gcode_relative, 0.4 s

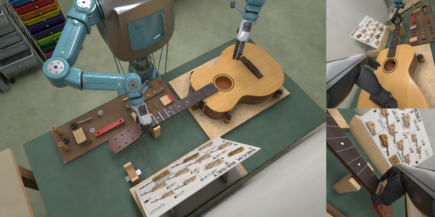R 536 -262 120, 1 -26 -97, 100 0 1, 26, tips 14 18 124, 15 73 125, 7 45 63. L 460 303 229, 0 0 -100, -71 71 0, 96, tips 15 12 123, 21 -106 124, 4 -106 125. Base. Camera 919 -389 1089, -38 24 -89, 52 85 0

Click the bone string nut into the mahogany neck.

T1 G91 G1 X0.1 Y0.2 Z7.1 A0.0 B0.0 C0.0 S10.8
